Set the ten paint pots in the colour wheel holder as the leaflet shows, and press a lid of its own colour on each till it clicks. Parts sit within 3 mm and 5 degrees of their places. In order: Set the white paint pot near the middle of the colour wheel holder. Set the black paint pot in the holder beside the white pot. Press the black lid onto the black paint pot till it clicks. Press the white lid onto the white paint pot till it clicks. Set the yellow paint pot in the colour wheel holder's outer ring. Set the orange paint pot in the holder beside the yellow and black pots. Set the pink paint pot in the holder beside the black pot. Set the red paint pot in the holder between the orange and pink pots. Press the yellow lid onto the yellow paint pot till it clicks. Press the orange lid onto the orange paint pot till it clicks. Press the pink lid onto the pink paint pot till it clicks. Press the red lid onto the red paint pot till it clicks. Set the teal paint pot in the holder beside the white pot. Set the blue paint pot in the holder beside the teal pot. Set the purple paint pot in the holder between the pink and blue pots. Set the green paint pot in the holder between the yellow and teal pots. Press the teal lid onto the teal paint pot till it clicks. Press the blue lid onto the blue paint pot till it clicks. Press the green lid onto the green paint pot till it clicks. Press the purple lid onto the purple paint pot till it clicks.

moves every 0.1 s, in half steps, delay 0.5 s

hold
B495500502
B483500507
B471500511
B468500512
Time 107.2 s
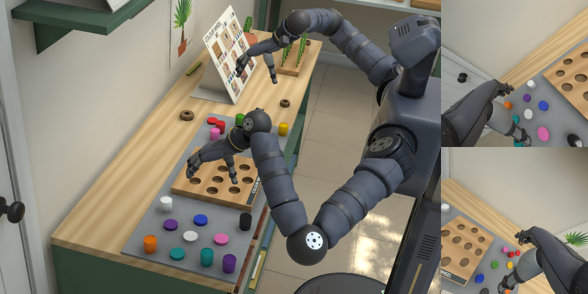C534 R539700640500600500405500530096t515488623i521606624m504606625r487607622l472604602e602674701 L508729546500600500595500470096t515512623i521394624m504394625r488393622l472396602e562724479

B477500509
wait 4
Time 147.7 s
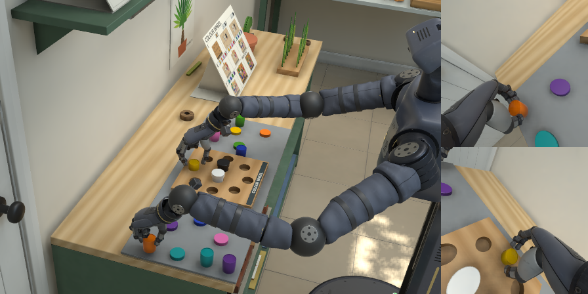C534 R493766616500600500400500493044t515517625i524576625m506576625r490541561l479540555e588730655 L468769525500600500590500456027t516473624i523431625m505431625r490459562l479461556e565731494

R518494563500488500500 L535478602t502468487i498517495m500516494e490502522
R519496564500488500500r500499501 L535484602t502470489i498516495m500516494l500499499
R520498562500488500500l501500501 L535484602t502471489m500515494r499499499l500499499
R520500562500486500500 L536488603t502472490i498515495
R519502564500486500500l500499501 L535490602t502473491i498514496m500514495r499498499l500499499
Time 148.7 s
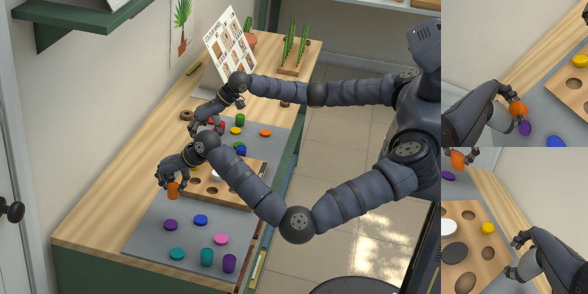C534 R502758642499600500403500476044t515517625i523576625m506576625r490540566l479540559e596731675 L482752565500600500590500456027t515474624i524432625m506432625r490458556l478459551e560730503

R518510554500490500500 L535502602e492494567
R515510547500492500500 L533508601
R512510536 L533512601
R508512527500498500500 L533520596
R505510516500498500500 L528528585
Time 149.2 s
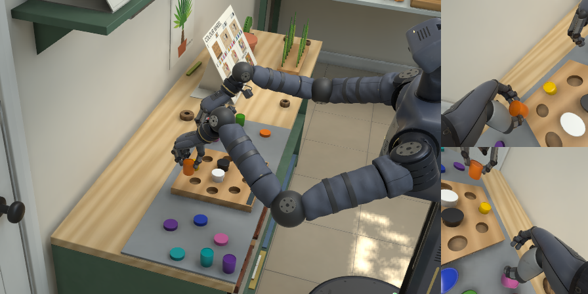C534 R507760659500600500406500465044t515517625i523576625m506576625r490540566l478539560e603732685 L491751593500600500590500456027t515474624i524432625m506432625r490457556l478458551e557732519

R502506508 L521532560
L512532532
L505524512t503468488m500516494
hold
hold
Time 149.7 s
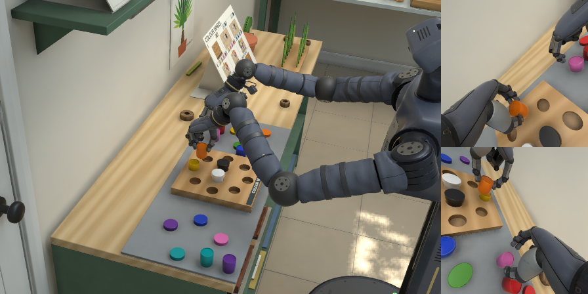C534 R510763670500600500409500460044t515517625i523576625m506576625r490540566l478539560e608732690 L500755620500600500590500456027t515474624i524432625m506432625r490457556l478458551e557731539

hold
Lt502469488i498516495
hold
hold
R500508500 L509506509t501484496i499508498m500508497
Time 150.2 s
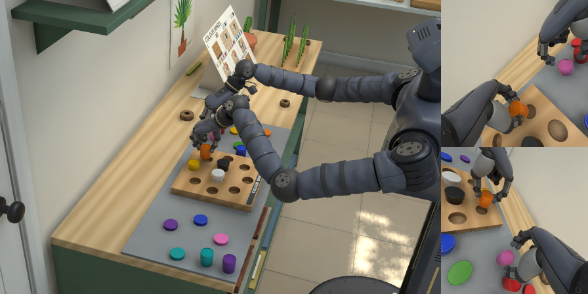C534 R510764670500600500409500459044t515517625i523576625m506576625r490540566l478539560e608733690 L502761627500600500590500456027t515474624i524432625m506432625r490457556l478458551e559733546

R500516500 L515512518t501500500i499500500m500501500
R500522500 L513514514m500501500
R500524500 L504514505t500499500m500501500
R500524500 L500514500t500496500r501503510l501503509
R500518500 L501514498t501489498i500504499m500504498r501503509l501503508
R500510500 L500520500t502481495i499508498m500508497r500501504l501501504
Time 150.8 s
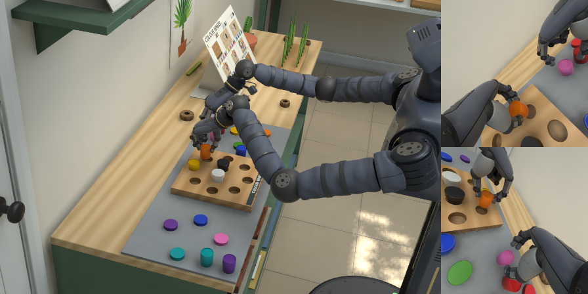C534 R510764670500600500409500459044t515517625i523576625m506576625r490540566l478539560e608733690 L503761628500600501590500456028t514474624i524432625m506431625r490457556l478458551e559734546

L500526500t502478493i499510497m500510496r500500497l501499498
L500518500t501480495m500510497r500500497
Lt501481495r500500497l500500498
Lt501480495i498510498r500500497l500500498
Ll500500498
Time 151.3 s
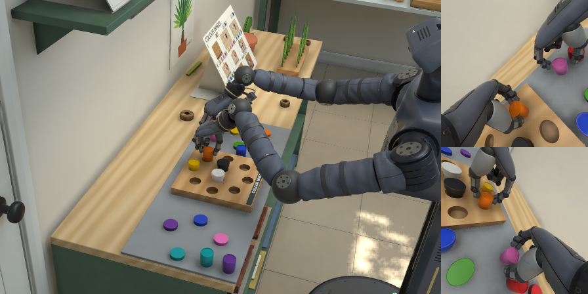C534 R510770670500600500409500459044t515517625i523576625m506576625r490540566l478539560e609735689 L505765629500600501590500456030t515476625i524431625m506431625r490460563l479461557e560736547

Lt502481495r500499497l500499498
L500500500t502483495i499509498m500509497l500499498
Rt500509500i500492500m500492500 Lt501491498i500504499m500504499r500500499l500500499
R501500498t500512500i500488500m500488500 L501498498t499500500i500500499m500501500r500501501l500501501
R500502500t500505499i500498500m500498500 Lt500501500i500498500m500498500
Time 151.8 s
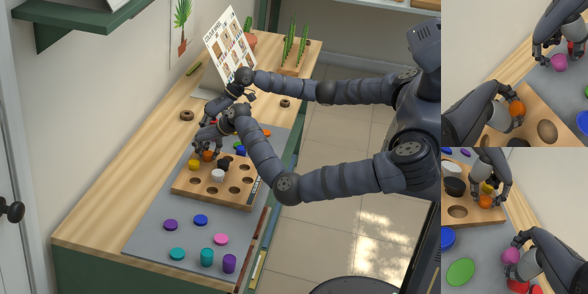C534 R510771670500600500409500459044t515517625i523576625m506576625r490540566l478539560e609735689 L505769629500600500590500456028t515475624i524432625m506431625r490460559l479460554e561737547

Rt502518495i499492498m499493497r500501498l501501498 L500496500t500502500i500497500m500497500
R500500500t504535486i498485494m499486493r500500497 L500488500t500503500i500496501m500496500r500500501
R500496500t505543479i497477492m499479490r500500497l501501497 L500472500t500508500i500493500m500493500r500500502l501500502
R501488498t505541480r500500497 L503464483t500508500i500493500m500493500r500501503l501501502e488486484
R502480497t505541480i497476492m500478491r500500497l500500498e500488509 L508462457500502500500r499499504l501502503e488492456
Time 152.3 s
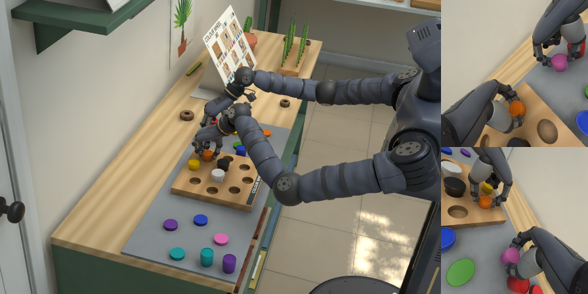C534 R510771670500600500409500459031t515523625i524569626m507569626r490540566l478539560e609736689 L505769629500600501590500456031t515476625i524431625m506430626r491460558l478460553e561737547

R507474488500502500500r500500497l500500498 L512468426500504500500r500500504l500501503
R514470476500504500500r500500497l500500498 L513478404500504500500r500499503
R521468459500508500500t505540481m499479491r500500497l500501498 L514488393498506499500r500500502
R527468444500510500500t504538483i498478493m498480492l500501498 L515492391499506497500r500500502l500500501
R533472436500512500500t504537483i498479493r500501498l500501498 L516496390499506497500l500500502
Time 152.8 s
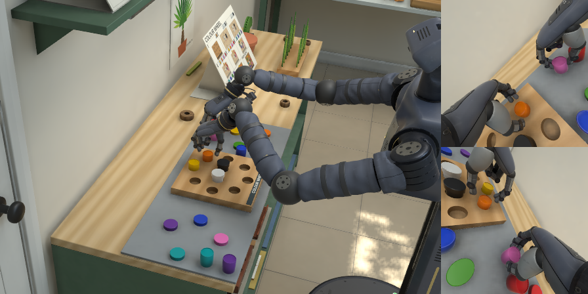C534 R510770670500600500409500460027t515528623i523570625m505569624r490540562l479540556e609735689 L505763627500600500590500456047t515484625i524422625m506422626r491460561l479461555e560735546

R534476434500516500500t504536484m499481492l500501498 L516500390500508500500
R535480433501518498500t504535485i497480494m500482493r500501499 L516502390500508500500l500499501e530500393
R535484430501518498500t504534486r499501499 L514504389499508497500
R535490430498516499500 L514504389499508497500
R536492428498516499500t503533486i497481494m501483493r500501499 L515508391499508497500
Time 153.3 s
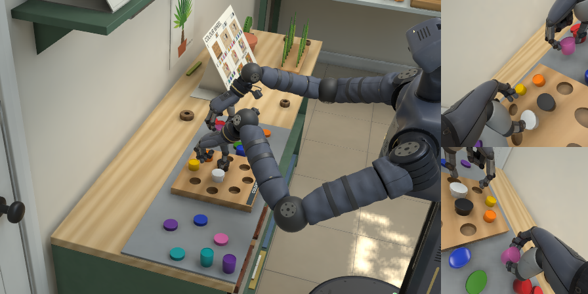C534 R515761660500600500406500466027t515527624i524569625m505569625r490540558l478541553e611734691 L508758600500600501588501452050t515486625i524421625m506421626r490460565l479462558e560739522

R536496431500516500500t503533487r500501499 L515510391500506500500
R534500432500514500500t503532487m500484494r500502499 L515512391500506500500
R530508439501510498500 L514516398500506500500
R526514450501508498500 L513520407
R519514467 L511522428501502498500
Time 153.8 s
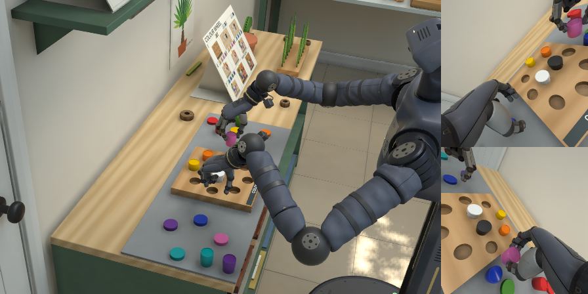C534 R525757641500600500402500481027t515527624i524569625m505569625r490542557l478542551e611737689 L512759570500600501584500445050t515486625i524421625m506421626r490460566l478461559e569739494

R512512479500502500500 L506520453
R505510491 L502516476498500499500
R502506497 L500508491
L501502498
hold
